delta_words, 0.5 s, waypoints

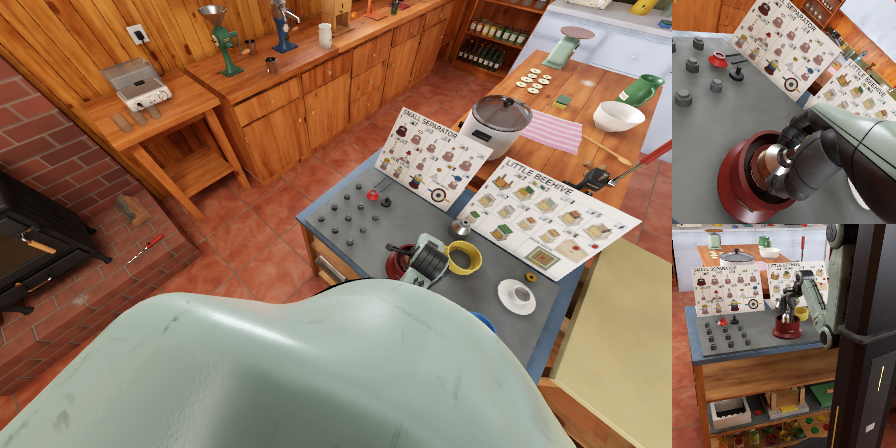R 276 731 308, -1 100 -1, 60 1 80, 51, tips 20 20 149, 31 90 150, 8 90 150, -13 52 68. Base. Camera 852, 0 85 52, 100 0 0

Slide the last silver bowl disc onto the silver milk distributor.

R right 0 tipaway 0 open 5t500496500i500503500m500503500r500500500 B500500500
